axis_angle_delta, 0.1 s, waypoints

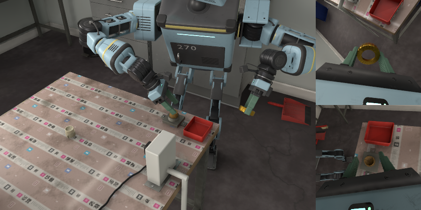R 511 -24 830, -7 62 -78, 99 11 0, 58. L 515 257 863, 53 -31 -79, -84 -8 -53, 57. Base. Camera 1436 194 1575, -76 -23 -61, -27 96 -3

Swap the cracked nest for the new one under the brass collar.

right position: -0.1 -0.2 -3.0; rotation: 0.19 0.90 -0.39 0.1
left position: 0.1 0.0 -0.1; gripper: 4.5
